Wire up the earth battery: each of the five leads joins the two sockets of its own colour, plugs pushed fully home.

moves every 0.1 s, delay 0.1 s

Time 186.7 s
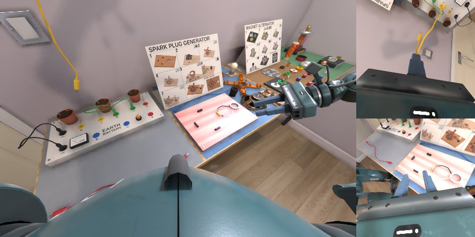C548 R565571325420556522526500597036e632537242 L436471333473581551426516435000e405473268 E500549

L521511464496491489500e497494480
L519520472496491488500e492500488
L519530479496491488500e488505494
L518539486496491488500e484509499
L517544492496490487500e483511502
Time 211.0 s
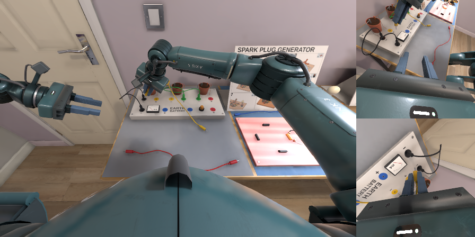C548 R463581361460586531415452522010e555535314 L431571326580556522527500404036e363536242 E500549

R508504520517479485500
R507507518517479486500
R507511516517479486500
R506514513517480486500
R505516511516481487500
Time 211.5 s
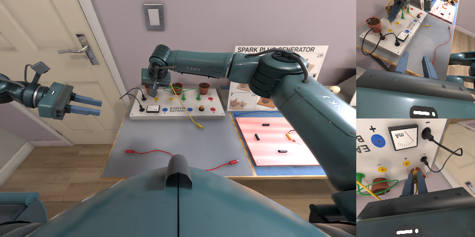C548 R468585371468583545406478474010e553533314 L431571326580556522527500404036e363536242 E500549

R503515507513484489500
R502513505509488492500
R501510503505493495500
R501506501502497498500
R500502500501499499500
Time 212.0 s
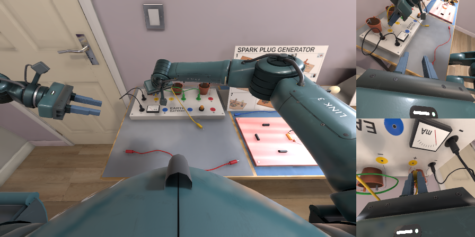C548 R469591374470579553413499451010e553534314 L431571326580556522527500404036e363536242 E500549

hold
hold
hold
R500500500
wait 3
R500502501
R500503503499500501500
R500504504498500501500
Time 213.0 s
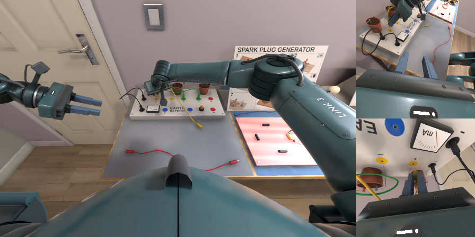C548 R469592374470579553413500450010e553535314 L431571326580556522527500404036e363536242 E500549

R501504503
R500504502499500500500
R500505501
R500505500
R501505500
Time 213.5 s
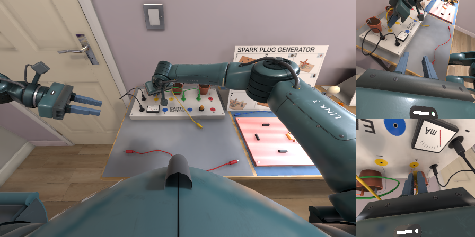C548 R469594376469580551413498450010e552536314 L431571326580556522527500404036e363536242 E500549

R501505500
R500506500
R500505501
R500504500
hold
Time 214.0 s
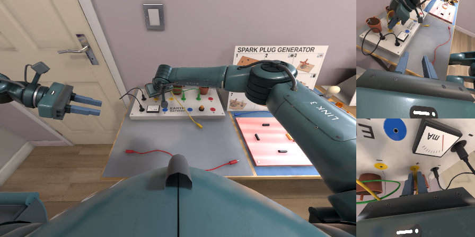C548 R469597376469580551413498450010e552538314 L431571326580556522527500404036e363536242 E500549

R500503500
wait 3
R500505500499500499500
R500506500
R501508500
R501510499
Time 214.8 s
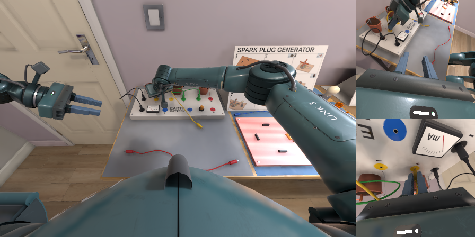C548 R469597376469580551413499450010e551538314 L431571326580556522527500404036e363536242 E500549

R501510499498500499500
R501512499
R501514499497500498500
R502515498
R502517498496500497500
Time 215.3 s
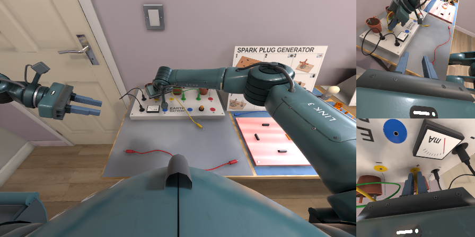C548 R469598376469580551413499450010e551539314 L431571326580556522527501404036e363536243 E500549

R502519498
R503519498496501497500
R503520497
R503522497495501497500
R504525497
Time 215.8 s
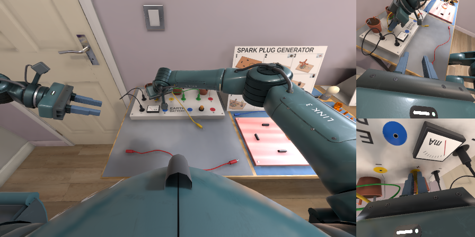C548 R469599377470580551413499450010e551540314 L431571326580556522527501404036e363536243 E500549

R500502502500500500500
hold
hold
R500500502
hold
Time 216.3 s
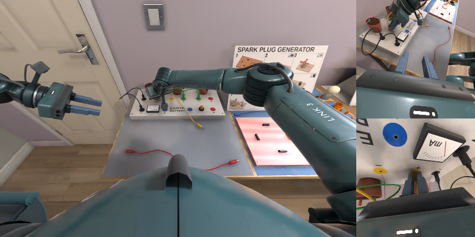C548 R469600376470581551413499450010e551539314 L431571326580556522527500404036e363536242 E500549

hold
R500498502
R500497502
hold
hold
R500500500500500500500
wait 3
R500500500500500500526
hold
hold
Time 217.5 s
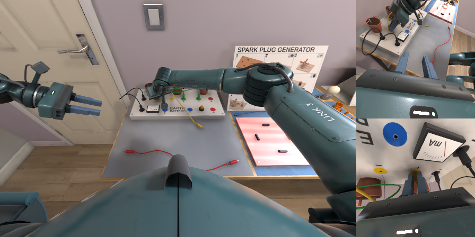C548 R469600376470581550413499450014e551539314 L431571326580556522527500404036e363536242 E500549

hold
hold
hold
R500499500
R501495499
R503489497
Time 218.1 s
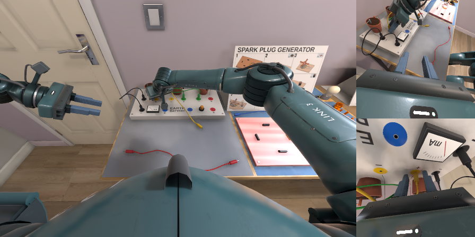C548 R469599376470581550413499450036e551539314 L431571326580556522527500404036e363536242 E500549

R505483493
R507475489500500499500
R511468485497500497500
R516463483493499495500
R521463481489498491500
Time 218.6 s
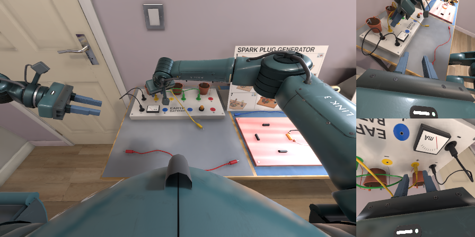C548 R472588371471582549413500450036e556532314 L431571326580556522527500404036e363536242 E500549

R527468479486497488500
R533475476483497487500
R539482473480497486500
R542490471480497485500
R543497470480497485500
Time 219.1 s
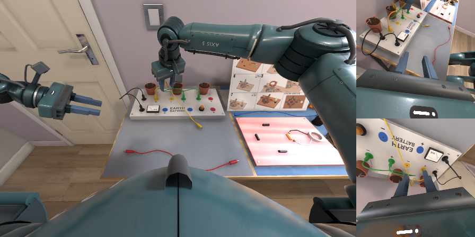C548 R488573359488596524416503445036e562520312 L431571326580556522527500404036e363536242 E500549

R543505470480497485500
R542512472479497485500
R539519473479497485500
R536527476480497485500
R530534480480497486500
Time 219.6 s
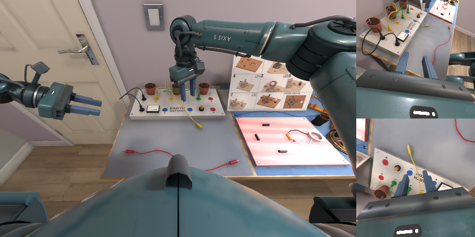C548 R510576343514598488421504439036e567521311 L431571326580556522527500404036e363536242 E500549

R524538484481498486500
R518540488482498487500e479523505
R512537492485497489500e474519504
R507531495488498491500e474517502
R504521497493499494500
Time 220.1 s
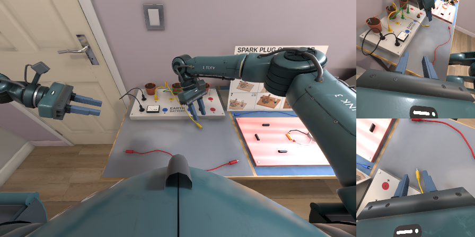C548 R522595335537583458425501434036e559532314 L431571326580556522527500404036e363536242 E500549

R502512499497499497500
R501506500
R500502501500500500500
hold
hold
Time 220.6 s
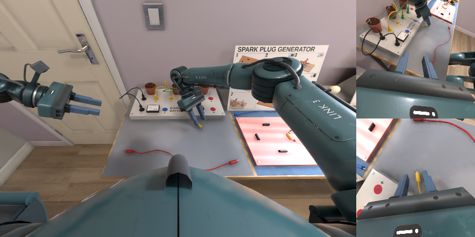C548 R523601335543577453425500433036e554536314 L431571326580556522527500404036e363536242 E500549

hold
hold
R500500500500501500483
R499502499500502500500
R499504499500503500500
R499505499500504500500
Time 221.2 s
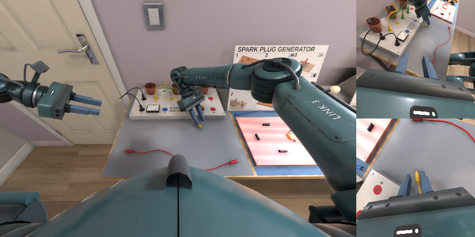C548 R523602334542577452424500435020e554536314 L431571326580556522527500404036e363536242 E500549

R498505499500504500500
R499505499
R499506500500501500500
R500506500
R500505500
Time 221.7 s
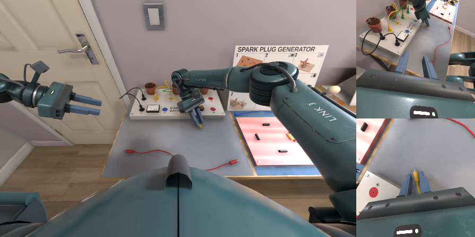C548 R522605334539577450421500439019e554539314 L431571326580556522527500404036e363536242 E500549

R500505500
R500506500
R500506500
R500505500
R500500500
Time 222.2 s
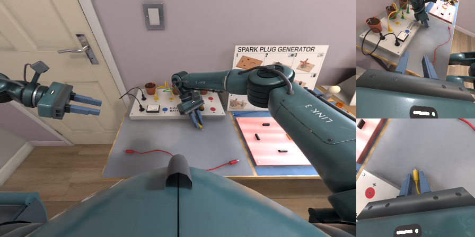C548 R522607334539577450421500438019e553540314 L431571326580556522527500404036e363536242 E500549

hold
hold
hold
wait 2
R500500500500500500481
hold
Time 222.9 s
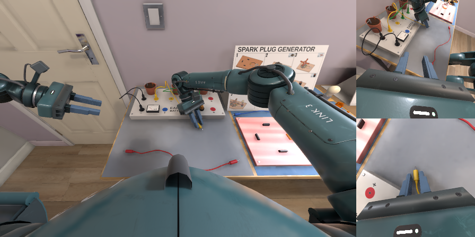C548 R522607334539577450421500438019e553540314 L431571326580556522527500404036e363536242 E500549

hold
hold
hold
hold
R500499500
R500498500
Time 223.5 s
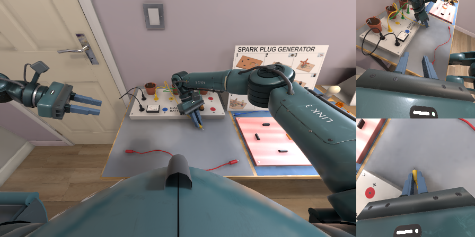C548 R522607334539577450421500438010e553540314 L431571326580556522527500404036e363536242 E500549

R500495501501501500500
R498490503504502501500
R496485506508503502500
R493480510513506503500
R489476515517508504500
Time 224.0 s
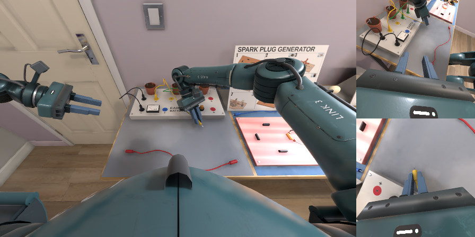C548 R521602336536582455419504442010e556536314 L431571326580556522527500404036e363536242 E500549

R486475519521510505500
R484476522524511505500
R483479524525511505500
R481482525525511506500
R480485525525512506500
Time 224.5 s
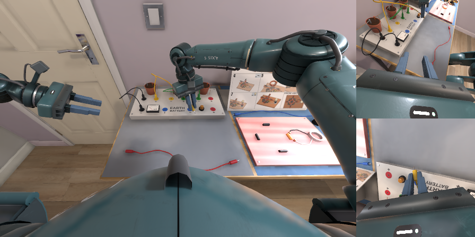C548 R513590347523597488409517463010e562524313 L431571326580556522527500404036e363536242 E500549

R480488525526512506500
R480491525526511505500
R479493525526511505500e489487498
R479496524525511506500
R479499523525512506500
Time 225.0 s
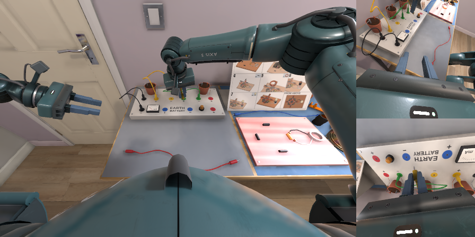C548 R502584361515594531402518493010e560516311 L431571326580556522527500404036e363536242 E500549

R480503522525512505500
R480506521525511505500
R482510519524510505500
R486512516521509505500
R489512511515507504500
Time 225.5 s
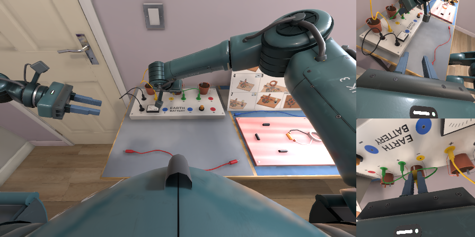C548 R492587372518573566402506519010e548517311 L431571326580556522527500404036e363536242 E500549

R493511507510505503500
R497507503506503501500
R499504501
hold
hold
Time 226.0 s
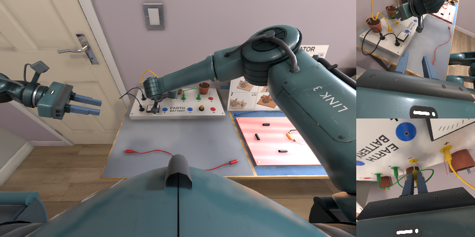C548 R489591375520564574403500526010e542522312 L431571326580556522527500404036e363536242 E500549

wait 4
R500501501
R500502502
R500504502499500501500
R500504502
R500504502
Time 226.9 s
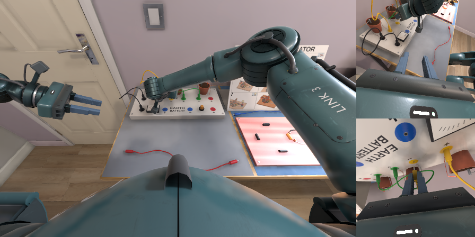C548 R489592376520564574403500526010e542523312 L431571326580556522527500404036e363536242 E500549

R499505501
R499505501
R500505500
R500505500
R500505500
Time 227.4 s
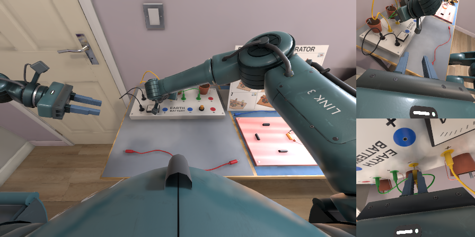C548 R489595376520565574403499526010e541525312 L431571326580556522527500404036e363536242 E500549

R500504500
R500505500
hold
hold
R500499501500500500500
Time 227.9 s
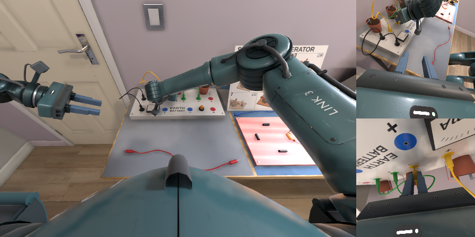C548 R489596376520564574403499526010e541526312 L431571326580556522527500404036e363536242 E500549

hold
hold
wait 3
R500499501500500500500
R500500500
R500501500
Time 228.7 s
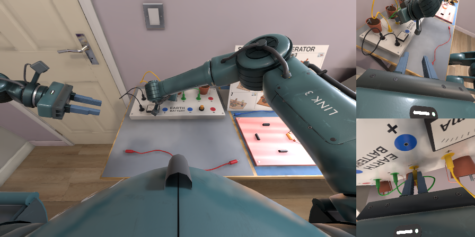C548 R489596376520565573403500526010e541526312 L431571326580556522527500404036e363536242 E500549

R500504500500500500500
R500506500
R500508499499500500500
R500510499498500501500
R500512498497500501500
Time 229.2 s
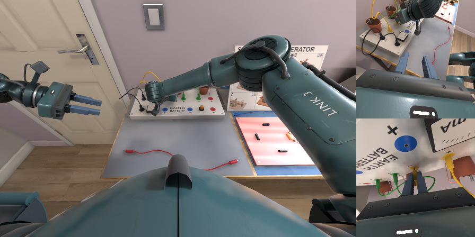C548 R489597376520565574404500526010e540526312 L431571326580556522527500404036e363536242 E500549

R500513498
R500515497496499500500
R500518497495499500500
R500520497
R500502501500500500500
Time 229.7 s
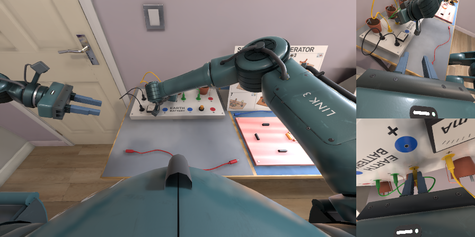C548 R489597377520565574403499526010e540527313 L431571326580556522527501404036e363536243 E500549

hold
hold
hold
hold
hold
R500500501
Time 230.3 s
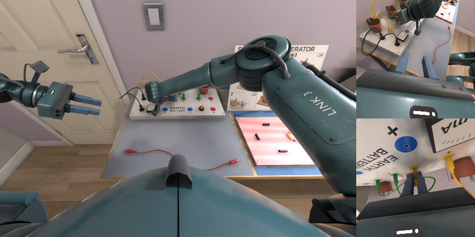C548 R489597376520565574404500526010e540526312 L431570326580556522527500404036e363536242 E500549

R500498502
hold
hold
R500498502498500501500
R500499502494500502500
R500500501493500503500
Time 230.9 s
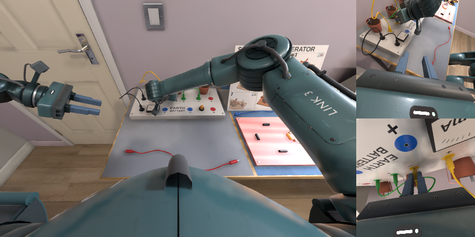C548 R489597376519567572403500526010e541526312 L431571326580556522527500404036e363536242 E500549

R500502501496500502500
R500504500498500501500
R500506499498500500500
R500509499
R500510498498500500500
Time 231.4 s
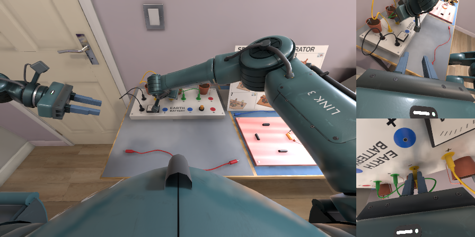C548 R489597377518572567404499526010e542527312 L431571326580556522527500404036e363536242 E500549

R500512498497499500500
R500513497
R500515497496500500500
R500517496
R500517496
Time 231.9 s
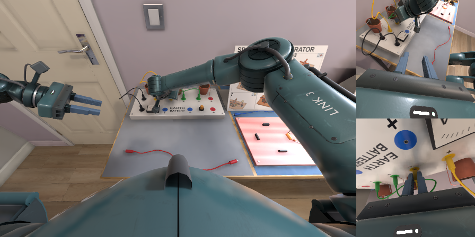C548 R489598377517573567403499526010e542527313 L431571326580556522527501404036e363536242 E500549

R500517495495499500500
R500520495
R500522495494500501500
R500502501500500500500
hold
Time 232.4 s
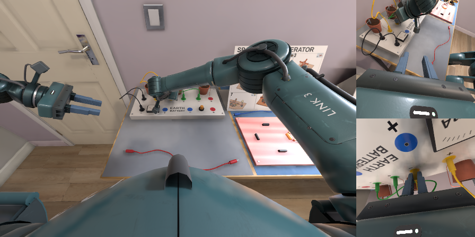C548 R489599378517572567403500526010e542528313 L431570326580556522527501404036e363536243 E500549

hold
hold
hold
hold
R500500501
R500498502
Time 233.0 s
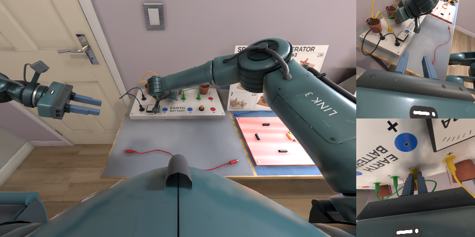C548 R489599377518572567403500526010e542527312 L431570326580556522527500404036e363536242 E500549

hold
hold
R500500500500500500500
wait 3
R500500500500500500516
hold
hold
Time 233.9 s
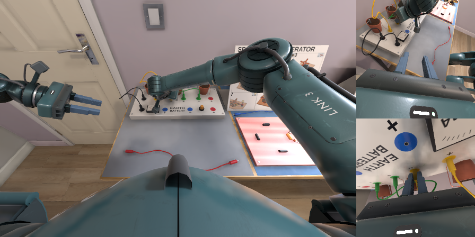C548 R489599377518573566403500526013e542527312 L431571326580556522527500404036e363536242 E500549

hold
R500499499
R499496498
R499491496
R498484491
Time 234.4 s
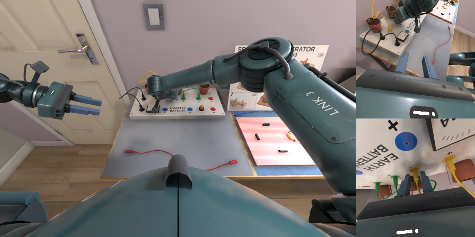C548 R489598376518573566403500526026e542527312 L431571326580556522527500404036e363536242 E500549

R499477485500501501500
R502469480500503501500
R507466477499505501500
R517467475497508502500
R527470475496511504500
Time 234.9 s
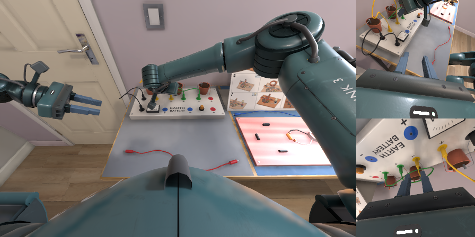C548 R490584368519573565404499529026e546517311 L431571326580556522527500404036e363536242 E500549

R535476476496513504500
R541482478496514504500
R547487482495516505500
R550492486495516505500
R551496489495516505500
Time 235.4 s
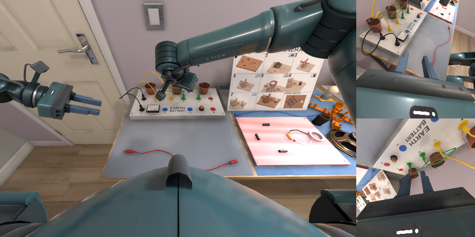C548 R509572356527579554414494551026e564507308 L431571326580556522527500404036e363536242 E500549

R553499491495517505500
R553502494495517505500
R552506496495516504500
R551510498495516504500e534506486
R550515499495516505500e531508486
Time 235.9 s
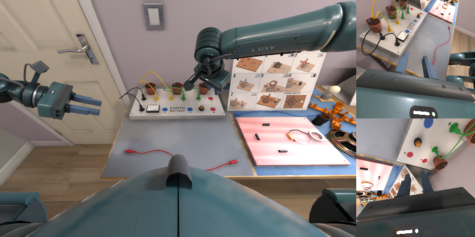C548 R537572351534586538434493575026e586508301 L431571326580556522527500404036e363536242 E500549

R548519501495516505500
R545525502495516505500
R539531503495516505500
R532536503495516505500
R526539502496515504500
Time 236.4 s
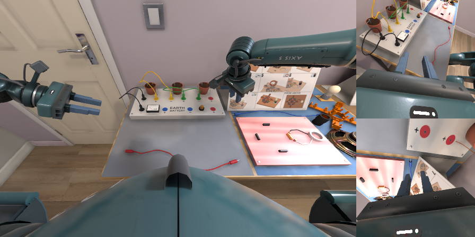C548 R562583352533592519460496592026e601515295 L431570326580556522527500404036e363536242 E500549

R519537502497512503500
R512531501497509503500
R506522501498506502500
R503512501
R500505500500501500500
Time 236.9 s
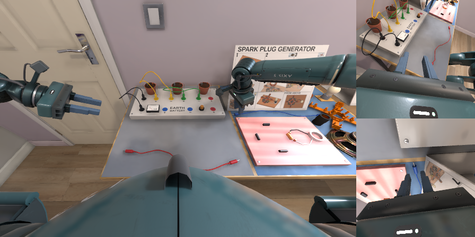C548 R571601352530595506480500598026e603524296 L431570326580556522527500404036e363536242 E500549

R500501500
hold
hold
R500500500
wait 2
R500501500500500500493
R500502499
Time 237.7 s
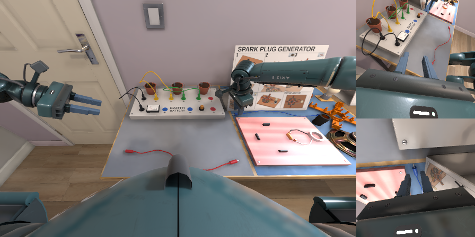C548 R571602352530595506481500598026e603525296 L431570326580556522527500404036e363536242 E500549

R500504499
R500505499
R500505500
R500505500
R500505500
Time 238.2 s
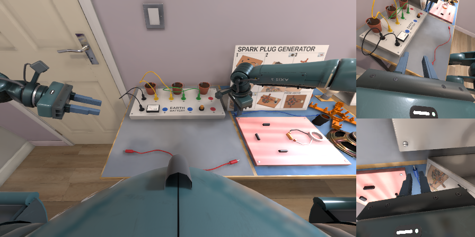C548 R571604352530595506481500598019e602526297 L431570326580556522527500404036e363536242 E500549

R500505500
R500505500
R500505500
R500505500
R500505500
